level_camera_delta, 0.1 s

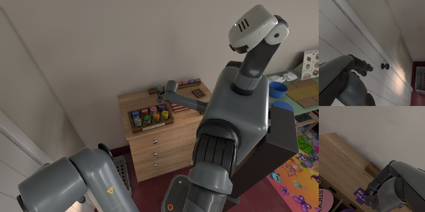R 27 801 859, -3 100 6, -40 -7 92, 0, tips 17 38 123, 24 54 125, 6 53 124, -13 42 57. L -245 463 139, 0 100 0, 89 0 -45, 96, tips 17 13 122, 29 -106 123, 6 -107 125, -18 -107 121. Base. Camera 920, 2 72 70, 100 -2 0

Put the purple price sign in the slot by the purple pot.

R502510491499500500500t502514495i499492497m500493497r500500500 L500500501 B500500500
